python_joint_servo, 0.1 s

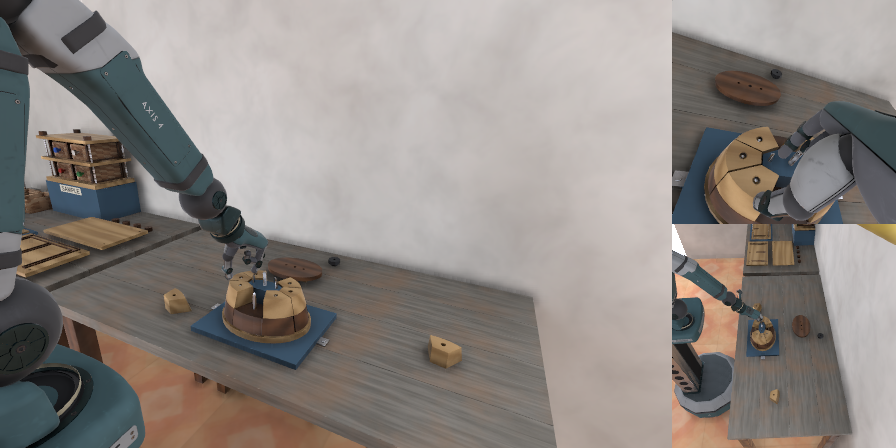R joints 4 3 140 0 29, 480 0 151, 7 29 -95, 89 -45 -7, 30, tips 15 15 125, 16 76 126, 6 45 64. Torso joints 596. Base. Camera -93 -431 514, 88 33 -34, 36 -93 3
arm.servo_j([0.071, 0.059, 2.446, -0.001, 0.511])
arm.gripper.move(0.030)
arm.move_thumb(0.015, 0.015, 0.125)
arm.move_index(0.016, 0.076, 0.126)
arm.move_middle(0.006, 0.045, 0.064)
torso.move(0.596)
base.move(0.000, 0.000, 0.000)

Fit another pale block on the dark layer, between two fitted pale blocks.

arm.servo_j([0.071, 0.046, 2.441, 0.018, 0.511])
arm.gripper.move(0.028)
arm.move_thumb(0.015, 0.017, 0.125)
arm.move_index(0.016, 0.075, 0.126)
arm.move_middle(0.006, 0.043, 0.070)
